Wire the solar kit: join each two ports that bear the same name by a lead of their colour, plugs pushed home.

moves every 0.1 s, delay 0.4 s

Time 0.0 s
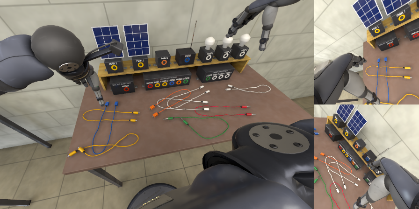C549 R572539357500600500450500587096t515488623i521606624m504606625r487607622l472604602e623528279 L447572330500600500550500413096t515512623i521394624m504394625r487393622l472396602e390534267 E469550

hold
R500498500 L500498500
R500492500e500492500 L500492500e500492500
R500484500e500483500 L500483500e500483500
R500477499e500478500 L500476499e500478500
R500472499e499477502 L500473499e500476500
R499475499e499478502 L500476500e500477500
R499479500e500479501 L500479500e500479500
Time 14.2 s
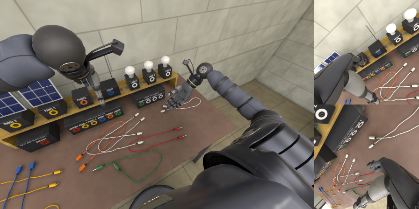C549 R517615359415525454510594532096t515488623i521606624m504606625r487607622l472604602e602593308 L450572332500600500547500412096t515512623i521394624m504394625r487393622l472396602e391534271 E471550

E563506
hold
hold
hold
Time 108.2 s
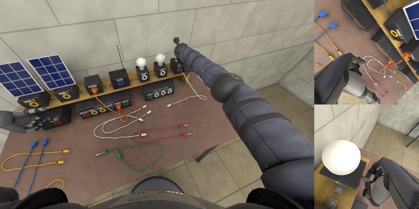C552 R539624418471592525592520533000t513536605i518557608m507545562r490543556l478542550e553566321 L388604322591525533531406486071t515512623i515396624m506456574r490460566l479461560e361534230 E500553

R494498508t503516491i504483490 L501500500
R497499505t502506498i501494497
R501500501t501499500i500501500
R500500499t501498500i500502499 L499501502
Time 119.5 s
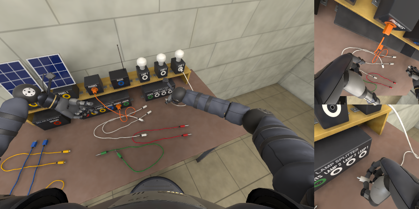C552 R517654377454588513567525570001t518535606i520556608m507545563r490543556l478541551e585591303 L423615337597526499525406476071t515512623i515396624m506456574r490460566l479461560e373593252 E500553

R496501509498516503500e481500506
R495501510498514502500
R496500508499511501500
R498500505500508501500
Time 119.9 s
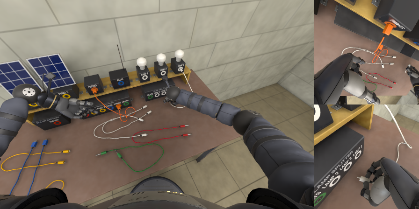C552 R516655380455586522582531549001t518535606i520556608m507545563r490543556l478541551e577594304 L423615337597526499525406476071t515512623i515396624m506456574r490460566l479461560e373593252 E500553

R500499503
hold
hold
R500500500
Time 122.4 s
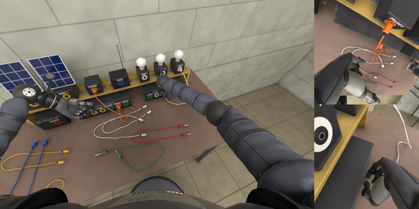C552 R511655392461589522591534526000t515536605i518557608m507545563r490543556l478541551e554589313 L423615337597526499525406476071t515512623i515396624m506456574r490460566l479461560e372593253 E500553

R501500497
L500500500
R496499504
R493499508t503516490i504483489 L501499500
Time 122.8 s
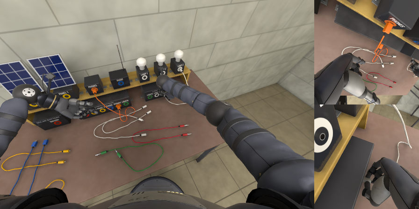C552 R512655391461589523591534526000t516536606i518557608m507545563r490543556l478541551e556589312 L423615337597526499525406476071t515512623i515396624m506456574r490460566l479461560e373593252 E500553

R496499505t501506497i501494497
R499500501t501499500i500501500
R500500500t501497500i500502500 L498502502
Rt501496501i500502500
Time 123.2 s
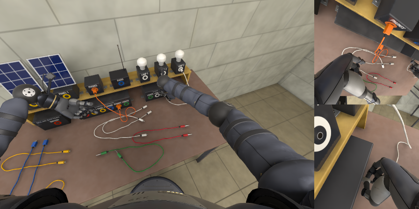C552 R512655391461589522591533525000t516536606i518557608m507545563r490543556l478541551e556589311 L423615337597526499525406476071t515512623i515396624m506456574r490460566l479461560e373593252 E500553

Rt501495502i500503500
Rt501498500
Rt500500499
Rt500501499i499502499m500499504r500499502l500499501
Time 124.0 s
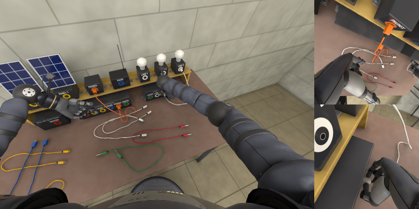C552 R512655391461589522591534525007t517531606i518562608m507544564r490543556l478541551e557589311 L423616337597526499524406476071t515512623i515396624m506456574r490460566l479461560e373593252 E500553

Rm500500504r500500502
Rr500500502l500501503
R502494499r500500502l501500502
R505484498500500501500r500500502l501500501e515494503
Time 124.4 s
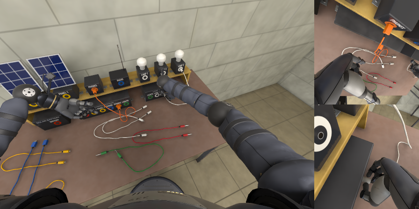C552 R512655391461589522591534525008t517531606i518563608m507544571r490541561l479539556e557590311 L423616337597526499524406476071t515512623i515396624m506456574r490460566l479461560e373593252 E500553

R507471496499498505500r500500502e527491503
R509460492498495509500e538491500 L501499500
R509454490498493513500r500499501e542492497
R508454489497492516500e540493494
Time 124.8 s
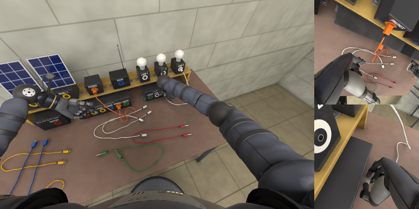C552 R513652390460589522591534525007t517531606i518563608m507544574r490541564l479539560e560588311 L423616337597525499524406476071t515512623i515396624m506456574r490460566l479461560e373593252 E500553

R507457488496491517500e535493493
R507460488496490517500
R510465485495491517500
R514473481494491517500
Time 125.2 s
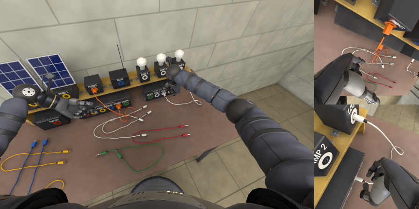C552 R516633386444581516581550532007t517531606i518563608m507544574r490540566l479539560e576585310 L423615337597526499524406476071t515512623i515396624m506456574r490460566l479461560e373592252 E500553

R519482477494491517500
R523490473494491517500
R526496469493491516500
R528499467492490516500
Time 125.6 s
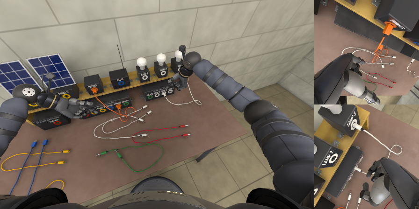C552 R519618379424565502561570537007t517531606i518563608m507544574r490540566l479539560e589584305 L423615337597525499524406476071t515512623i515396624m506456574r490460566l479461560e373592252 E500553

R527501468492491515500
R524502471492492514500
R519503476493493511500
R513504483495495508500
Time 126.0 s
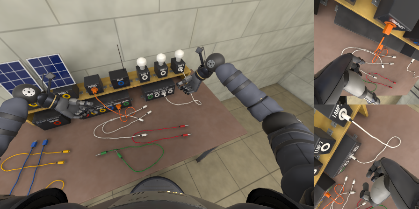C552 R528615367413547488540584537007t517531606i518562608m507544574r490540566l479539560e599587297 L423615337597526499524406476071t515512623i515396624m506456574r490460566l479461560e373592252 E500553

R508503490497497505500
R503502496
hold
hold
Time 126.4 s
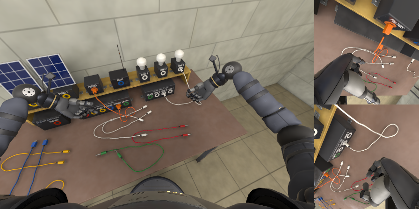C552 R537615354407527473519593530007t517531606i518562608m507544574r490540566l479539560e609590286 L423615337597526499524406476071t515512623i515396624m506456574r490460566l479461560e373593252 E500553

hold
hold
hold
R499500501
hold
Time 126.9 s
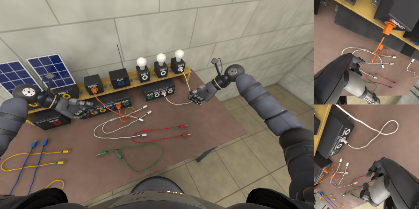C552 R538615353407525472517594529007t517531606i518563608m507544574r490540566l479539560e610590285 L423615337597526499524406476071t515512623i515396624m506456574r490460566l479461560e373592252 E500553

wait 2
B500500495
B500500481
R501500499 L501500500 B500500463
B500500451
R503500500 B500500450
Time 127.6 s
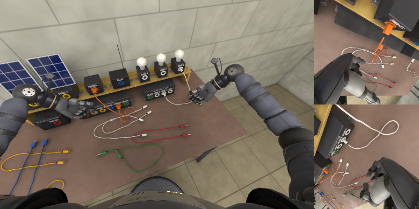C552 R538615354407525472517594529007t517531606i518563608m507544574r490540566l479539560e610590285 L423615337597526499524406476071t515512623i515396624m506456574r490460566l479461560e373592252 E500553

B500500461
B500500481
hold
R496499500
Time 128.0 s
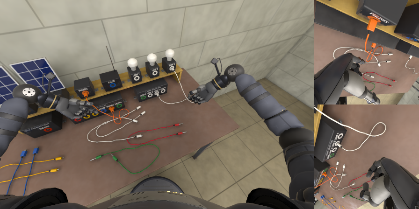C552 R538615353407525472517594529007t517531606i518563608m507544574r490540566l479539560e610590285 L424615337597525499524406476071t515512623i515396624m506456574r490460566l479461560e373593252 E500553

L498500500
hold
hold
hold
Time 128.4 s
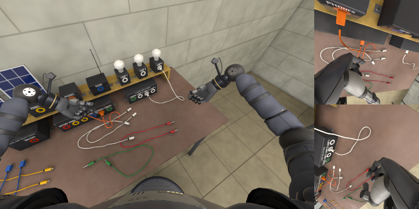C552 R538615354407525472516594530007t517531606i518563608m507544574r490540566l479539560e609590285 L423615337597526498525406476071t515512623i515396624m506456574r490460566l479461560e373593252 E500553

hold
R503500507501503500500 L505492498501501503500t500498501i500502501
R507500515501508500500 L511483496503503507500t500490501i500511501
R512500525502513501500 L519472494506504511500t500488501i500512501
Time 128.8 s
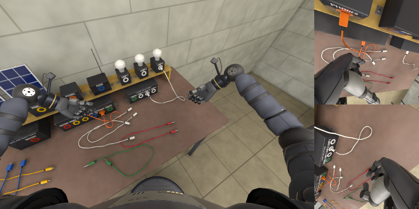C552 R538615354407525472516594529007t517531606i518563608m507544574r490540566l479539560e609590285 L423615337597526499525406476071t515512623i515396624m506456574r490460566l479461560e373592252 E500553

R516500532503516501500 L525466492507505513500t500487501i500512496
R518500536504518500500 L529466495508506515500i500510489
R517500538504519500500 L531470500509506515500i501512483
R515500535504517500500 L534480508509507515500t500499497i501510487
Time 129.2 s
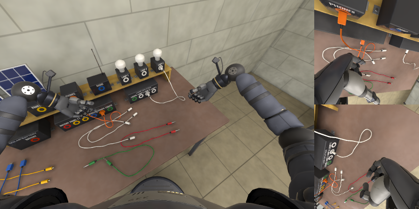C552 R540615357406525477518594529007t517531606i518563608m507544574r490540566l479539560e610590285 L426612336595530497529408474066t515510624i515401626m506456574r490460566l479461560e372591252 E500553

R514501531503515500500 L537491515509507514500t500495493i501510493
R511501524502512499500 L534503520510506514500t500490485i501509498
R507500516502508499500 L526515521510506514500t500490484i500505500
R503499507501504500500 L515528520511506514500t501491488i501505500
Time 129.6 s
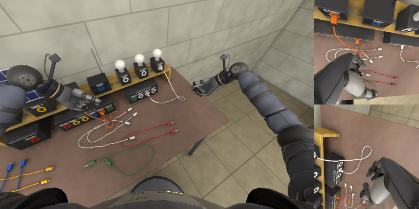C552 R547615375403525506526592529007t517531606i518563608m507544574r490540566l479539560e608590287 L439598335585553495546422458042t515496625i516421611m506456574r490460566l479461560e372586265 E500553

R501499501500502500500 L507538519512506514500t501491495i500504500
L502544518512506513500t501489499
L500546518512506513500t500498499i500503499
L499547518512506513500t501494498i502509496m500500498r500499498l500500498
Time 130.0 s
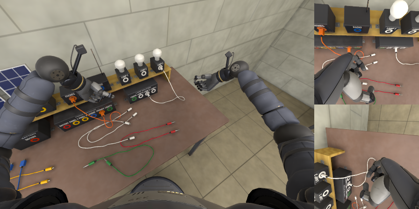C552 R551615384406525521530591527007t517531606i518563608m507544574r490540566l479539560e606590288 L451602343571570496556440443026t516485609i517431608m506456574r490460566l479461560e381590278 E500553

L498548518513506512500t500499500i500501500m500500501r500499500l500500499
L498548517513506512500t500498501m500500501l500500501
L498548516513506512500t500500501i499498501r500500501l500500501
L499545515512505510500t501498500i500498501
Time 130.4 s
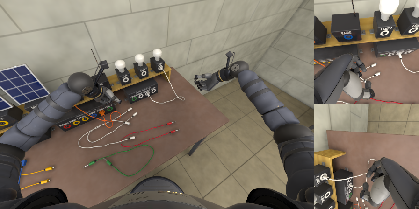C552 R552615385406525522531591527007t517531606i518563608m507544574r490540566l479539560e607590288 L452618350557582503560460430015t517475606i517434608m506456574r490460566l479461560e384594277 E500553

L499542512511504508500e509513493
L499533507508503505500t500499500
L498524502504501503500
L498513499
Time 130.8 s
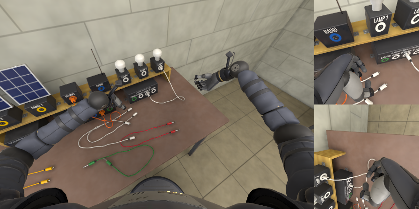C552 R552615385406525522531591527007t517531606i518563608m507544574r490540566l479539560e607590288 L451639359543589514557485419012t517473607i518436607m506456574r490459566l479461560e388601274 E500553

hold
hold
L502505502
L505511505
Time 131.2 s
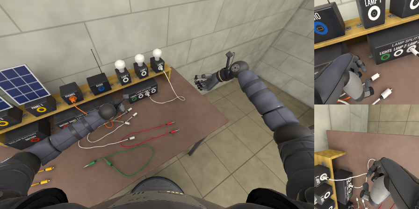C552 R552615385406525522531591527007t517531606i518563608m507544574r490540566l479539560e607590288 L450654362536591522554500416011t517472606i518435608m506456574r490460566l479461560e391606272 E500553

L507515507
L507516507501500500500
L505514505
L503510502
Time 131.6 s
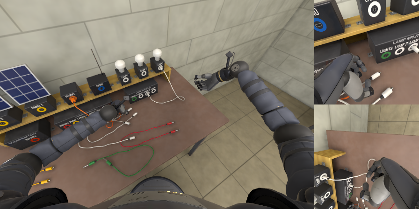C552 R552615385406525522531591527007t517531606i518563608m507544574r490540566l479539560e607590288 L451655363536591523554500416011t517472606i518435608m506456574r490460566l479461560e393607272 E500553

L501506501
L500504500
L500502500
hold
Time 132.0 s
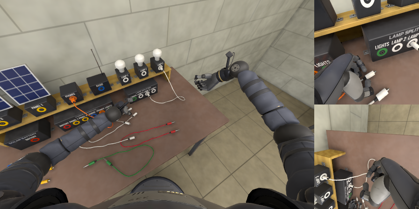C552 R552615384406525522531591527007t517531606i518563608m507544574r490540566l479539560e607590288 L454662366536590523554500416011t517472606i518435608m506456574r490460566l479461560e396609273 E500553

Lt500496500i500504500
Lt500495500i500505500
Li500505500
Li501505500
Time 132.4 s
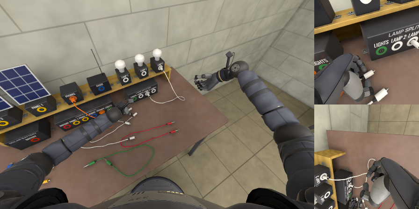C552 R552615385406525522531591527007t517531606i518563608m507544574r490540566l479539560e607590288 L454663366536590523555500416011t517472606i518435608m506456574r490460566l479461560e397610273 E500553

Li501505500
Li500503500
Lt501495497i501507496m500500499r500500499l500500499
Lt502486492i503513491m500500497r500500497l501500497
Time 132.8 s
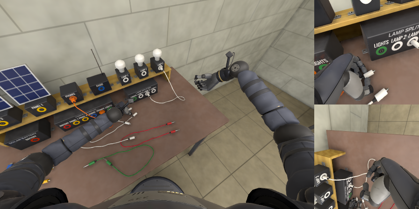C552 R552615385406525522531591527007t517531606i518563608m507544574r490540566l479539560e607590288 L454663366536590523555500416004t518467606i518439608m506456574r490460566l479461560e397610273 E500553

Lt502483490i503516489
Lt501489494i502511493m500500497r500500497l501499497
Lt501492497i502509496m500500497r500500497
Lm500500497r500500497l500500498
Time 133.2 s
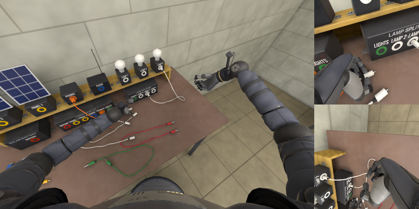C552 R552615385406525522531591527007t517531606i518563608m507544574r490540566l479539560e607590288 L454663366536591523555500416001t518466605i519443607m506457573r490460565l479461558e397610273 E500553

Lm500500497r500500497l500500498
Lm500500497l500500498
L500499500m500500497r500499497l500499498
L502491497
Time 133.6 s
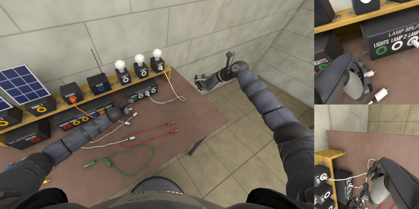C552 R552615385406525522531591527007t517531606i518563608m507544574r490540566l479539560e607590288 L454663366536590523555500416000t518465605i519443607m506456569r490460561l479460555e397610273 E500553

L504481494499498500500m500500497l500499498
L507471490497493498500m500499498r499499498e498496504
L511463487495488496500e502498508
L512462485494485495500t501491496i501510495m500499499r500499499l500499499
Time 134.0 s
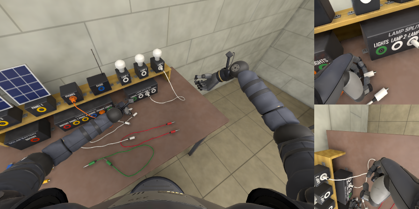C552 R552615384406525522531591527007t517531606i518563608m507544574r490540566l479539560e607590288 L454662365536590523555500416001t518465605i520443607m506456565r490459558l479459553e397610273 E500553

R500500500 L513464486493484494500t502489495i502512493r500498499
L514466487493483494500t502486493i502514491
L515467487494483493500t503484492i504516490
L516470491495483493500t503482490i504517489
